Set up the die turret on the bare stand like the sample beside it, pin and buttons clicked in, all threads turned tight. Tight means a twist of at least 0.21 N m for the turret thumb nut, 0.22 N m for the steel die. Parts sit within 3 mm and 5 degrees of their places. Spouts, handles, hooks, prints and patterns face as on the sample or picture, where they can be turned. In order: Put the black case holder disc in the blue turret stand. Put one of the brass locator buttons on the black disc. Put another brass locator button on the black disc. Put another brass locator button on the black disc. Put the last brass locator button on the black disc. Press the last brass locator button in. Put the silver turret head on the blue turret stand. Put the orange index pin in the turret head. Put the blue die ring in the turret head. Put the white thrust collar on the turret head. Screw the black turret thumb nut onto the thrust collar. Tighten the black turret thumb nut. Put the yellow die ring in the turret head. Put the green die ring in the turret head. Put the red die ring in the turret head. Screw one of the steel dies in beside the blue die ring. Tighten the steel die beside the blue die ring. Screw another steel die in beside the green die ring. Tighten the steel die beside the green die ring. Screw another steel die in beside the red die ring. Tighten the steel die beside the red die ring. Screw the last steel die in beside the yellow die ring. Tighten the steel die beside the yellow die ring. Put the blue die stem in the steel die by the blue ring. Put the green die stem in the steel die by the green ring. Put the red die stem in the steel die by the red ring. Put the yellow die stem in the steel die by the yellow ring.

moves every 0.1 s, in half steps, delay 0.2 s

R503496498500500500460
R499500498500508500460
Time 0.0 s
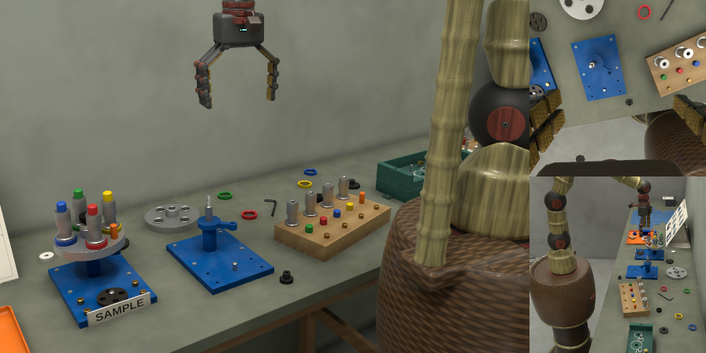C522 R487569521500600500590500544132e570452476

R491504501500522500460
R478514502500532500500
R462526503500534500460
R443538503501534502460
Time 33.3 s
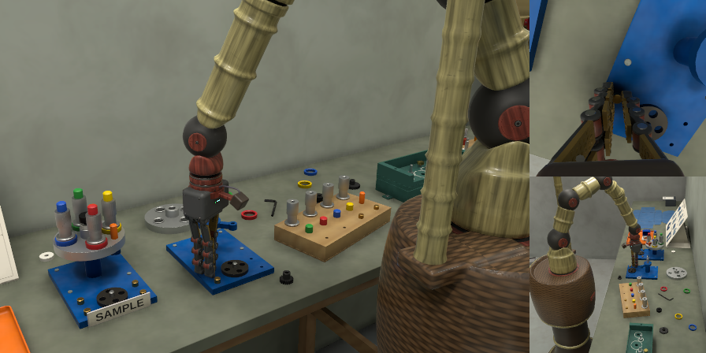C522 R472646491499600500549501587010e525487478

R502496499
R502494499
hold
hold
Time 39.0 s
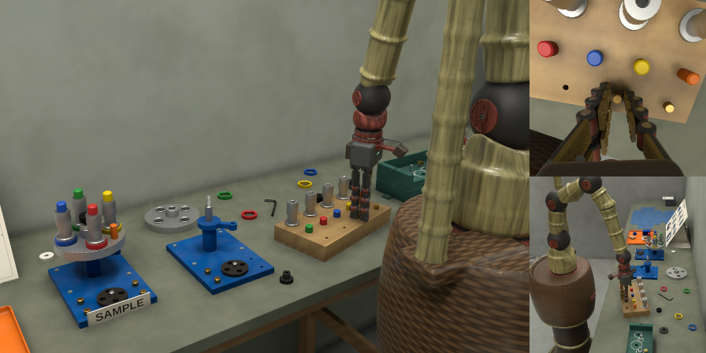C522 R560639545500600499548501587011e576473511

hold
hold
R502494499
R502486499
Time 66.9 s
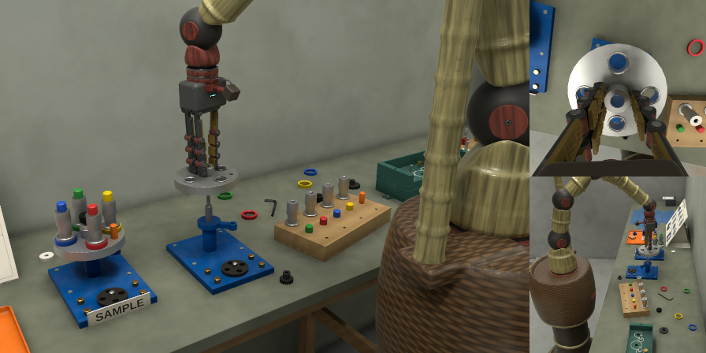C522 R470601518500600500564500577032e546467484

R505512497500516500500
R502504499500508500500
hold
hold
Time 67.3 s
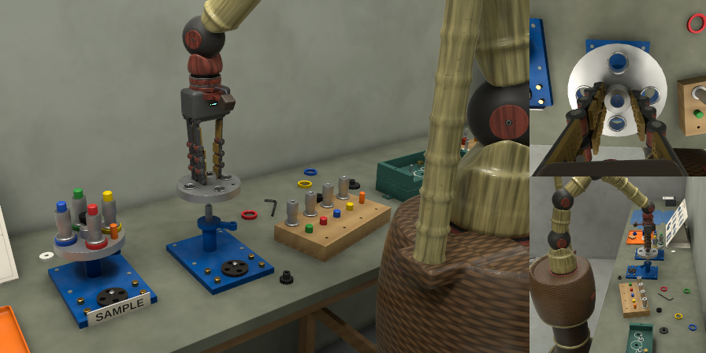C522 R471605516501600499578500563032e545468484

hold
R503496498
R503502498
R503510498
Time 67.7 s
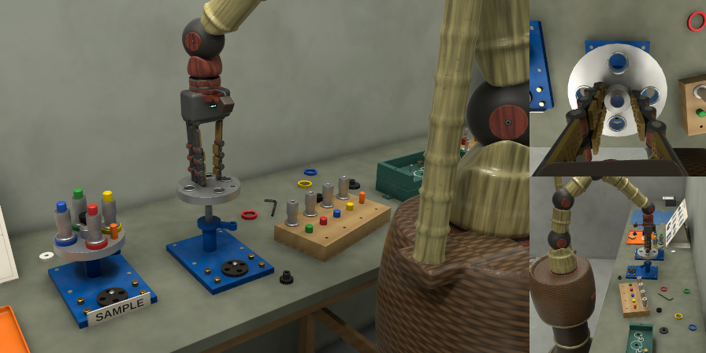C522 R471605516501600499579500562032e545468484

R502516499
R503520498
R503520498
R503514498
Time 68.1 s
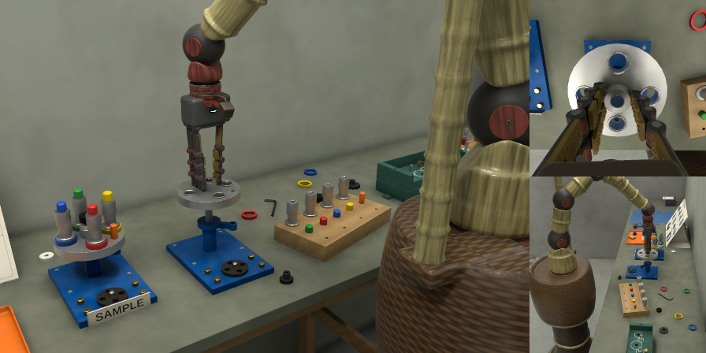C522 R471609516500600500579500562032e543470485

R504508500
R506504498
R506504498
R505514497
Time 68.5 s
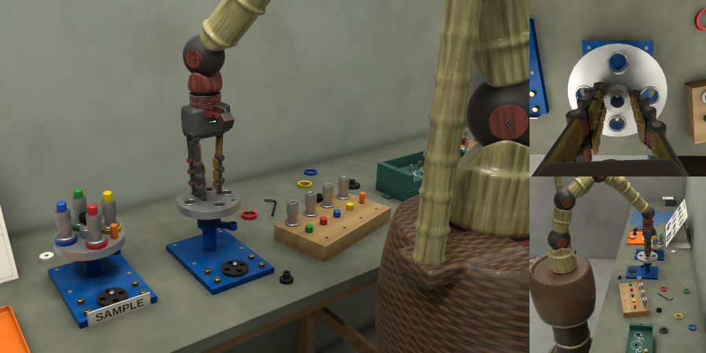C522 R471613516501600500579500562032e541472485

R503524498
R502528499
R503526498
R503518498
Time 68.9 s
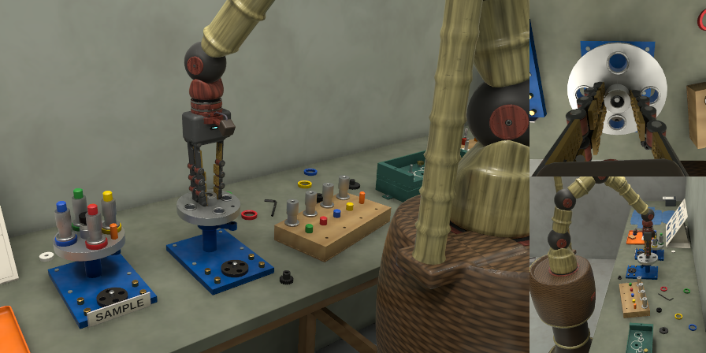C522 R471618516500600500579500562032e538475487

R503506498
hold
hold
R503498498500500500510
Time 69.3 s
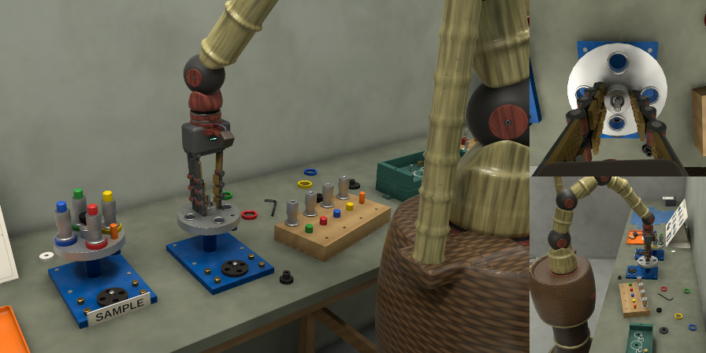C522 R470622517500600500579500562032e537476487

R503498498500500500509
hold
hold
hold
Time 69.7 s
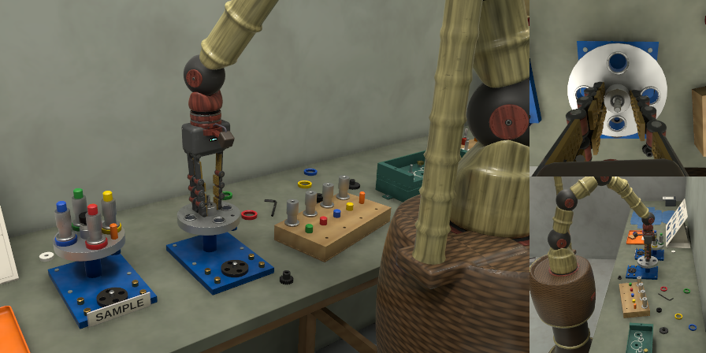C522 R470622516500600500579500562034e537477487

hold
R504496500
R504490500
R503482498
R503470498
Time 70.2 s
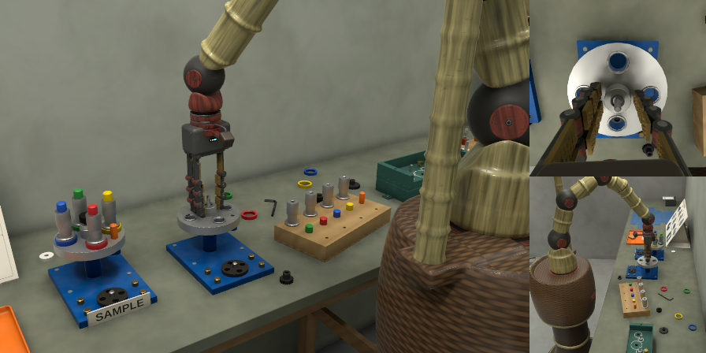C522 R471622516501600500579500562041e537476487

R503464498
R502468499
R502476499
hold
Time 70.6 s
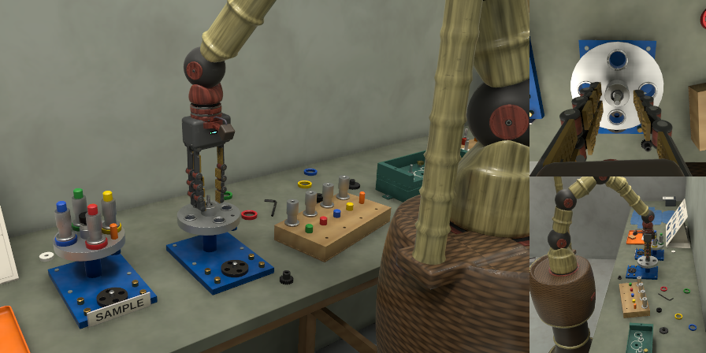C522 R471617516500600500579500562041e540473486

hold
hold
hold
R504484500501500502483
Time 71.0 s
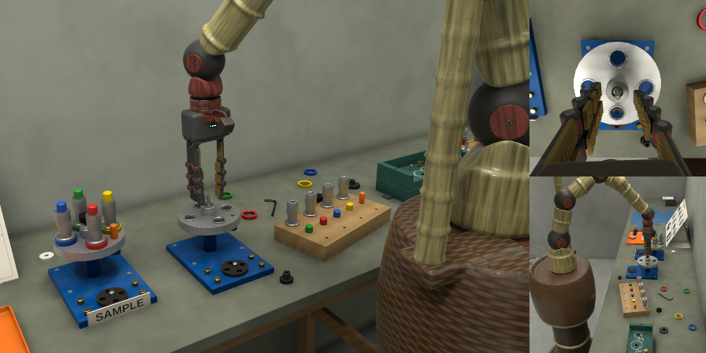C522 R471615516501600500579500562041e540473486

R508470502
R520452509
R537444517
R562452532
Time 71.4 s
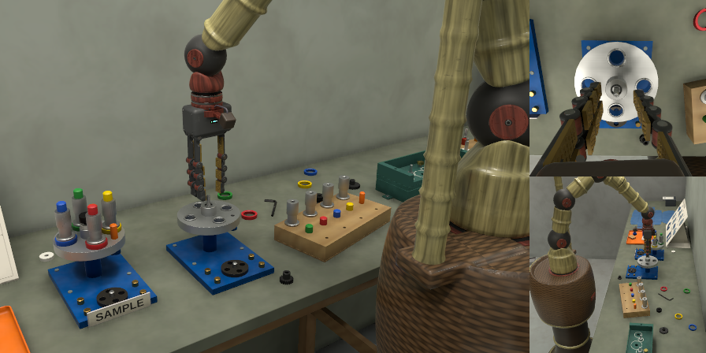C522 R471612517500600500579500562041e542471485

R584470544499502498500
R597488550
R601500552
R601506552
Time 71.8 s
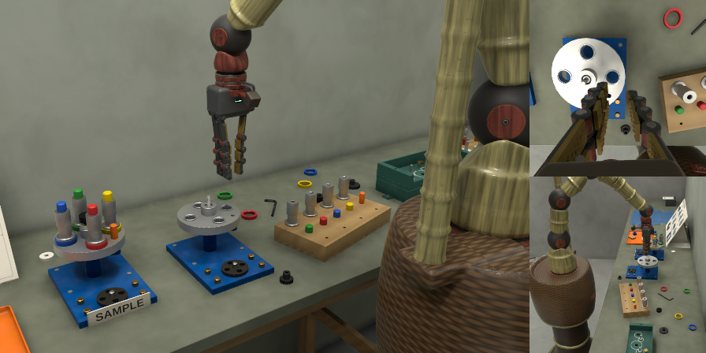C522 R488604526500600499579501561024e555464486

R601506552
R603506551
R604506553
R604506553
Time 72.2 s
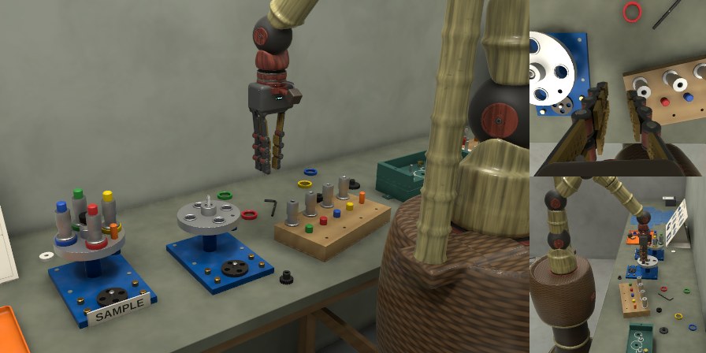C522 R509605537499600499579501561024e565461489

R602506554502502499500
R602508554
R602508554
R601512552
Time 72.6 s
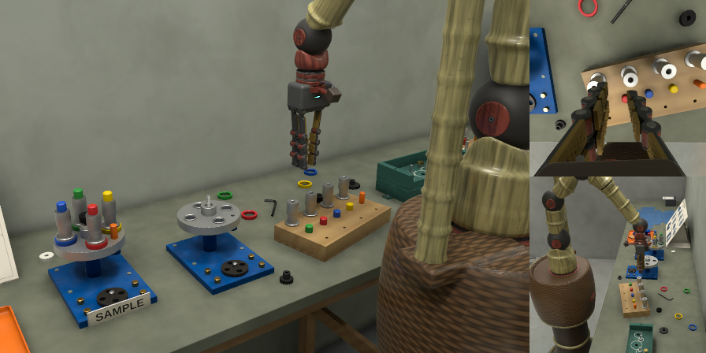C522 R530607548499600499580501560024e574460493

R601516552
R600524550
R595534549
R579546540
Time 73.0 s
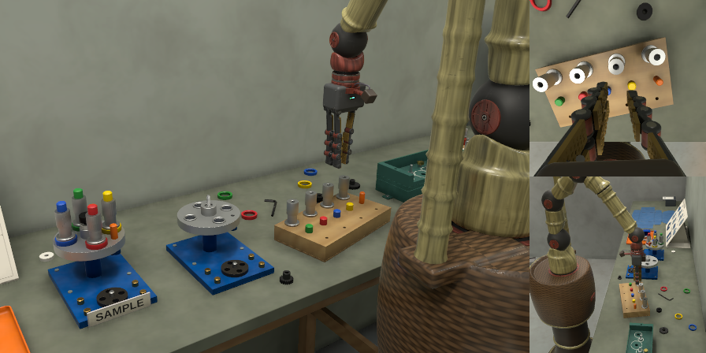C522 R551611559499600499580502560024e581462499

R560554531501502497500
R534546516
R513532506
R502514499
